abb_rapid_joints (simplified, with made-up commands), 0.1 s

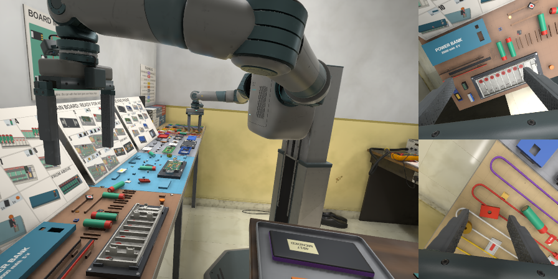R joints 114 110 -115 82 -98 87 -130, 255 -831 35, 0 0 -100, 97 23 0, 72. L joints 101 49 -93 80 -84 97 2, 675 401 215, -1 0 -100, -47 -88 0, 128. Torso joints 714. Base. Camera 533 894 352, -22 -95 -21, -97 21 7
T_ROB_R: MoveAbsJ [114.1,110.4,-114.6,81.9,-97.7,86.8,-129.9], v10, fine, tool0;
T_ROB_R: g_MoveTo 71.9;
T_ROB_L: MoveAbsJ [100.7,49.3,-92.8,79.7,-84.1,96.6,2.3], v10, fine, tool0;
T_ROB_L: g_MoveTo 128.0;
Set_torso [714.0];
Set_base [0.0,0.0,0.0];

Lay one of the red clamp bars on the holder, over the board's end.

T_ROB_R: MoveAbsJ [114.0,110.5,-114.5,82.5,-97.7,86.9,-129.5], v30, fine, tool0;
Set_base [0.2,0.0,0.0];
